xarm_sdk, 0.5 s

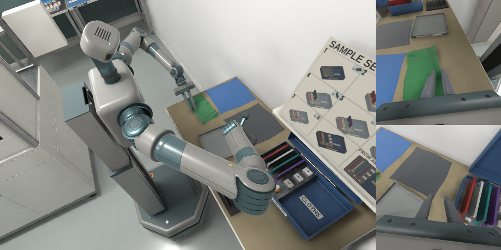R 522 -269 109, 47 18 -86, 35 -94 0, 38. L 391 174 18, 1 -67 -74, -100 -1 0, 18. Base. Camera 135 -803 1078, 12 63 -77, 90 -40 -18
right.set_servo_cartesian([521.8, -269.1, 109.2, -179.8, -30.1, 20.3])
right.set_gripper_position(250)
left.set_servo_cartesian([390.5, 173.5, 18.2, -180.0, -42.4, -89.4])
left.set_gripper_position(119)
base.move(0.0, 0.0, 0.0)

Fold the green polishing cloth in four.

right.set_servo_cartesian([522.1, -269.1, 109.0, -179.8, -30.1, 20.3])
left.set_servo_cartesian([400.4, 174.0, 16.5, -179.9, -42.0, -89.4])
left.set_gripper_position(23)
